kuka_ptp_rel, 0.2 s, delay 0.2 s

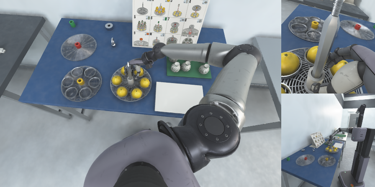R joints 81 68 74 104 -53 -33 -18, 440 -118 79, -32 44 -84, 81 59 1, 42, tips 13 12 104, 20 66 105, 6 67 105, -8 34 55. Torso joints 846. Base. Head -24 67. Camera 104 -26 644, 36 -16 -92, -41 -91 0

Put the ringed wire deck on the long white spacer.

PTP_REL {A1 6.36, A2 -7.45, A3 -3.59, A4 -1.51, A5 -8.42, A6 2.60, A7 12.82}
GRIP(47.9)
